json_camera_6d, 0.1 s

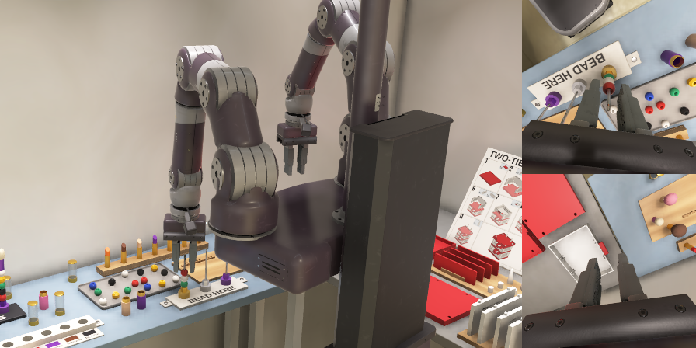R 89 -13 2075, -5 95 32, -93 8 -37, 26. L -180 214 1842, -5 95 32, -100 -3 -5, 26. Base. Camera 902, 5 -94 -33
{"right": {"position": [0.089, -0.013, 2.075], "rotation": [0.376, 0.315, -0.872, -0.925, 0.078, -0.371], "gripper": 0.026}, "left": {"position": [-0.180, 0.214, 1.842], "rotation": [0.037, 0.323, -0.945, -0.998, -0.031, -0.050], "gripper": 0.026}, "base": [0.000, 0.000, 0.000]}

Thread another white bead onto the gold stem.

{"right": {"position": [0.089, -0.013, 2.075], "rotation": [0.376, 0.315, -0.871, -0.925, 0.078, -0.371], "gripper": 0.026}, "left": {"position": [-0.180, 0.181, 1.832], "rotation": [0.073, 0.324, -0.943, -0.996, -0.019, -0.084], "gripper": 0.026}, "base": [0.000, 0.000, 0.000]}
